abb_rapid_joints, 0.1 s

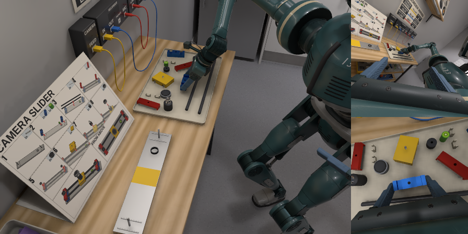R joints -46 112 24 129 -128 64 102, 416 -371 31, 43 -28 -86, -53 -85 1, 79. L joints 7 50 35 126 -45 82 -7, 308 242 307, 19 -97 -13, -88 -22 42, 110. Torso joints 305. Base. Camera 801 508 792, -25 -65 -71, -93 36 0
T_ROB_R: MoveAbsJ [-46.0,112.4,23.8,129.4,-127.7,63.9,101.7], vmax, fine, tool0;
T_ROB_R: g_MoveTo 79.2;
T_ROB_L: MoveAbsJ [7.4,49.8,35.2,126.1,-45.3,81.6,-6.8], vmax, fine, tool0;
T_ROB_L: g_MoveTo 110.0;
Set_torso [305.1];
Set_base [0.0,0.0,0.0];

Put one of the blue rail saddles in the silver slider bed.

T_ROB_R: MoveAbsJ [-37.3,110.2,24.0,130.8,-120.2,68.2,95.5], vmax, fine, tool0;
T_ROB_R: g_MoveTo 69.8;
